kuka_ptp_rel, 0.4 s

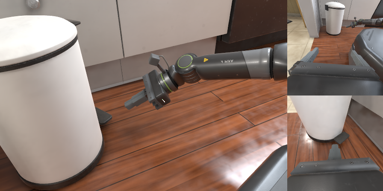R joints -1 29 74 -92 35 -82, 527 -381 102, 78 37 -51, 51 -84 17, 0. L joints -52 69 120 -23 34 -123, 254 327 291, 54 -76 -36, -81 -59 1, 110. Torso joints 107. Camera 271 68 488, 34 -75 -57, -93 -37 -7

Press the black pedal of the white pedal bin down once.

R: PTP_REL {A1 14.40, A2 -3.20, A3 -14.46, A4 -17.75, A5 2.83, A6 19.91}
R: GRIP(0.1)
L: PTP_REL {A1 -0.04, A2 0.00, A3 0.01, A4 0.08, A5 0.00, A6 -0.13}
